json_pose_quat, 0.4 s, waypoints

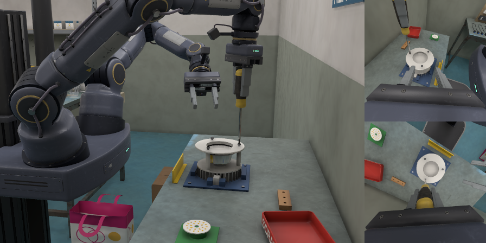R 511 21 245, -4 -3 -100, -55 84 0, 29. L 404 130 184, 22 -79 -57, -96 -27 0, 52. Base. Camera 543 -1013 415, -17 95 -24, 98 18 0
{"right": {"position": [0.511, 0.021, 0.245], "rotation": [0.021, 0.286, -0.958, 0.008], "gripper": 0.029}, "left": {"position": [0.404, 0.130, 0.184], "rotation": [0.281, 0.705, -0.537, 0.368], "gripper": 0.052}, "base": [0.000, 0.000, 0.000]}

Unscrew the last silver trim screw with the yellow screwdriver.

{"right": {"position": [0.510, 0.021, 0.250], "rotation": [0.022, 0.230, -0.973, 0.007], "gripper": 0.000}, "left": {"position": [0.404, 0.130, 0.183]}}
